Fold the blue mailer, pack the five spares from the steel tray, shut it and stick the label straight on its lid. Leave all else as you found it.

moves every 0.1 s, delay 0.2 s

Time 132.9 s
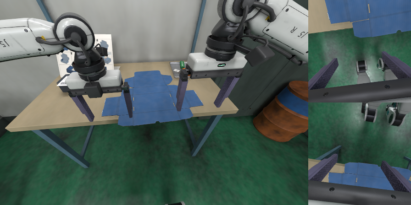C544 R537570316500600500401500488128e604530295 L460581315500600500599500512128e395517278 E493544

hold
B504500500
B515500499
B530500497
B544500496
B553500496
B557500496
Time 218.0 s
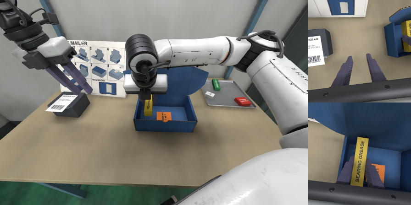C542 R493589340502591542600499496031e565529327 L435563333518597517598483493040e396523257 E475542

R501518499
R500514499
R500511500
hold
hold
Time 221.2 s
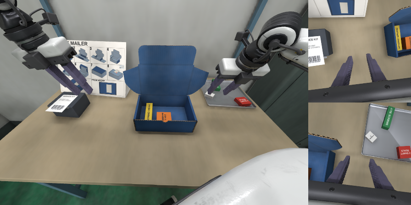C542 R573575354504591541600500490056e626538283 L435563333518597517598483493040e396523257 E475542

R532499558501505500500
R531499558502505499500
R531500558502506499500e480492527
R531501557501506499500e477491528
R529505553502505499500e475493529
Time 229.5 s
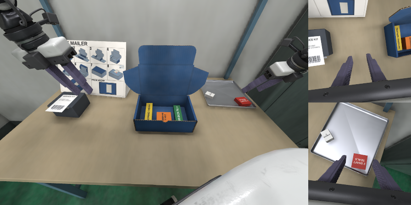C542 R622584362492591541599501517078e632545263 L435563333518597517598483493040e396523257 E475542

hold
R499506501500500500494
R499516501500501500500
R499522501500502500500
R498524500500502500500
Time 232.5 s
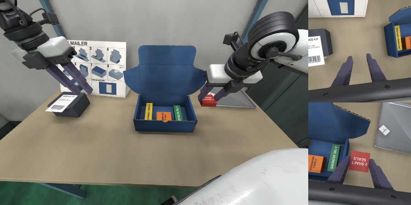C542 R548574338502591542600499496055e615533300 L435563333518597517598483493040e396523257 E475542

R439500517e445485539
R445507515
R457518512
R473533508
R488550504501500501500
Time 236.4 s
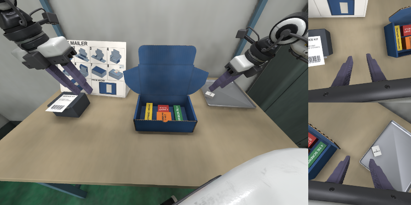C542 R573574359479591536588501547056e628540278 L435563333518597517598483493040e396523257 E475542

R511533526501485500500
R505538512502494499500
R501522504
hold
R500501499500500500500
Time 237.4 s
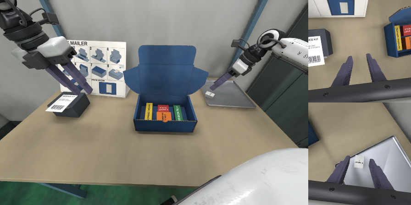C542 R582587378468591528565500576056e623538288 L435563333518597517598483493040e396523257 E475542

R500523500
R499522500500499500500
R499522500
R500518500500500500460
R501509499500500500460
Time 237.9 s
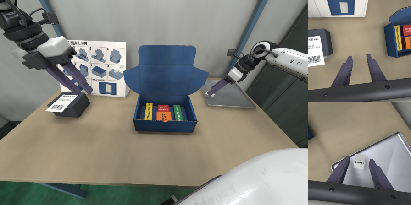C542 R582598378468591527565500576056e624539287 L435563333518597517598483493040e396523257 E475542

R500502500500500500460
hold
R500500500
R500499500500500500462
hold
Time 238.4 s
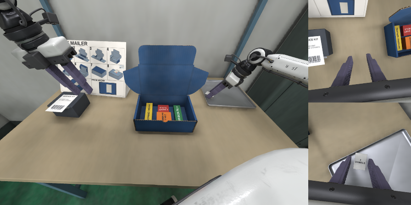C542 R582602378468591527565500576033e624539287 L435563333518597517598483493040e396523257 E475542

R500500500
R500487500 L500500499498494498500
R500461500 L499499498495481493500
R499443498500501500500 L498499496492472489500
R497442493500504500500 L497499496491469488500
R492455483500510500500 L498498497490469488500
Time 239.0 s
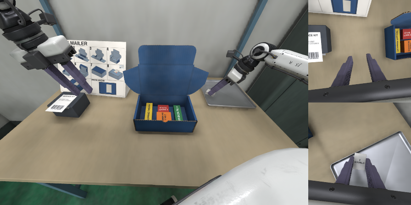C542 R582590378468591527565500576033e623538288 L435562332522596515596476513040e395524256 E475542

R484476467500519500500 L499497497490470489500
R478492454500527500500e513508472 L499497496489471489500e496501498
R475499446499531500500e510510476 L498497496489471488500e494501496
R473502444499532501500 L497497497488470488500
R473503443498532501500 L498496498487470489500
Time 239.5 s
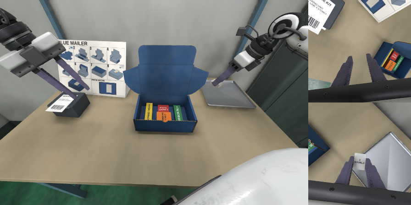C542 R574574361480590538587499550033e628540277 L434561331535593512565467568040e392525254 E475542

R470502449498530501500 L498495498486471489500
R462502465499523500500 L498495498486471489500
R452502485499514500500 L497495498485471488500
R443502503498506500500 L497495499485472488500
R437502513e449480561 L497494499484472488500
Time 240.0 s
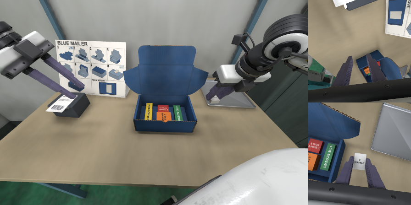C542 R556575337501590544600500500033e622536290 L433559329547587512510481598040e389527252 E475542

R435502517e444481552 L497493499483472488500
R438502517 L496493498483473489500
R441506516 L496493499482474488500
R452517513 L496492499482474488500
R471537508 L496492499481474488500
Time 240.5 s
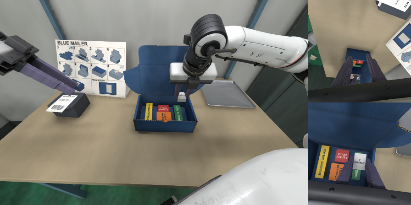C542 R526576344503591542600499496033e598528314 L431556328558580513462512592040e387527249 E475542

R489545503 L496491499481475488500
R498534501 L495492500480476487500
R500520500 L494491500480476487500
R500514500e501503500 L494491499479477487500
R501512500e500502500 L494490499479477487500
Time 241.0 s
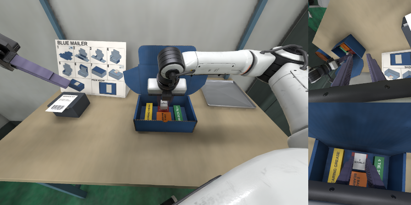C542 R511593347502591542600500497033e585534322 L428551328570570517432556547040e384528245 E475542

Re502500499 L494491500479478487500
L493491500478479486500e497500492
L492489500478479485500
L492487500478479486500
L491491500477480486500
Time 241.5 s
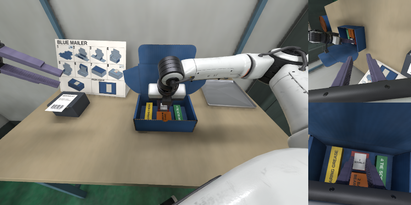C542 R511596347502591542600500497033e586534321 L424545328578559522442581489040e381527241 E475542

L491489500477482485500
L490489500477482484500
L490489500476482484500
L490489499476483484500
R500500500 L489488499477484484500
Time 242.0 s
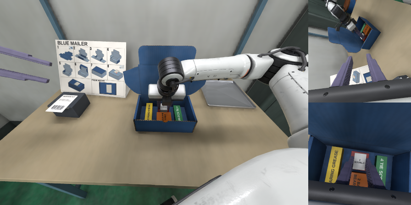C542 R511597348502591542600500497033e585534322 L419539328584547529479575438040e379528238 E475542

L488488500476485483500
L489488500476486482500
L488488499476486482500
L487488498476487482500
L487488499476488482500
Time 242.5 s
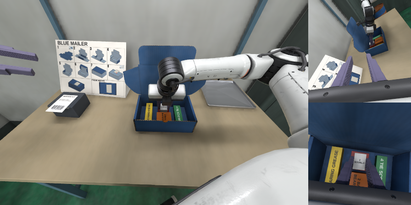C542 R511597347502591542600500497033e585534322 L413532328587534535522538410040e377528235 E475542

L489490499480490484500
L494495499490495491500
L498499500
hold
L501500500
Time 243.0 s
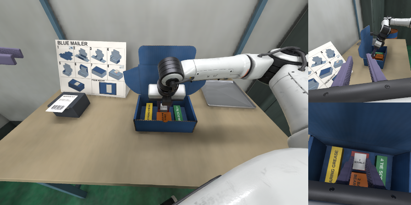C542 R511597348502591542600500497033e586534322 L408528327588524541542500409040e376529233 E475542

hold
hold
R500500500500500500515
R500500500500500500509
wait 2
L500500500499500500500
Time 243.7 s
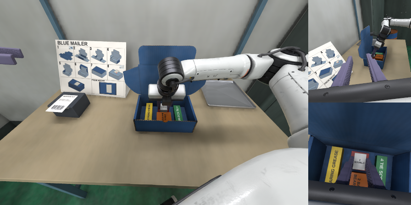C542 R511597347502591542600500497033e585534322 L408528327588524540542500409040e376529232 E475542

hold
R500490500
R500466500
R501449495
R503452483
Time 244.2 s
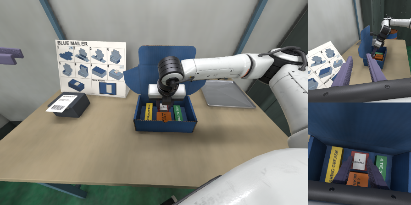C542 R511595347502591542600500497042e585533322 L408528327588524540542500409040e376529233 E475542

R506463469
R509474455e502477494
R511480445e503469491
R512483442e500465489
R510486451499496498508e498469489
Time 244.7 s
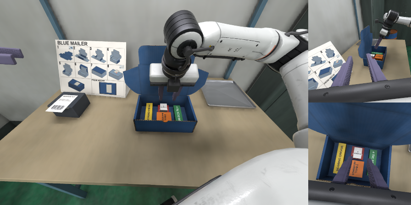C542 R514573334501591542600500497042e586522319 L408528327588524540542500409040e376529233 E475542

R503491474499486494500
R496495493500477492500
R494497499500473491500
R494496499500472490500
R494496499500473490500
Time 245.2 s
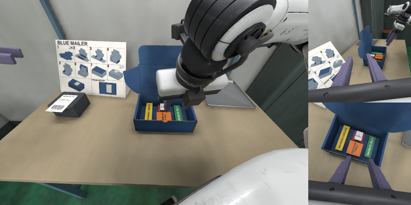C542 R516565315499590543598493517050e586510316 L408527327588524540542500409040e376529233 E475542

R494496500501473491500
R495496500501473491500e504501499
R495495499501473491500e503500499
R494495499501473491500e502502500
R494496500500472491500e501503500
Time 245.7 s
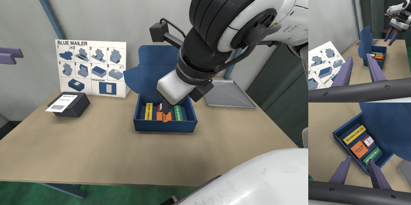C542 R513563315492590542570475567050e587512316 L408527327588524540542500409040e376528233 E475542

R494496500500472491500
R495496499501473491500
R495496498501473491500
R494495498501473491500
R495496499501473491500
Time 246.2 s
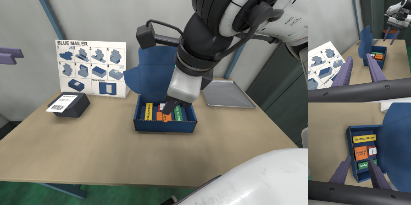C542 R510561314487592537521466591050e587514317 L408528327588524540542500409040e376529233 E475542

R495496499501472491500
R495496499501472491500
R496497499501477492500e496498501
R498498500501488495500
hold
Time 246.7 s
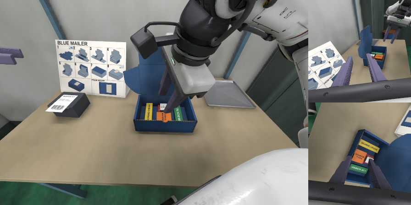C542 R507558314485594531467465588050e585515318 L408528327588524540542500409040e376529233 E475542

R500500500
hold
B500500497
B500500488
B500500474
L501500501 B500500459
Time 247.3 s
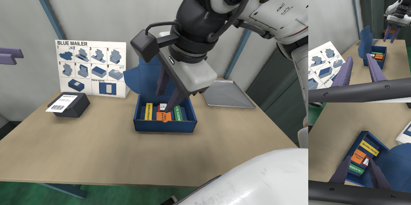C542 R507558314486594531461466585050e585514317 L408528327588524540542500409040e377529234 E475542

R501500500 L502500501 B500500447
L502500501 B500500438
R501500500 B500500433
B500500431
B500500433
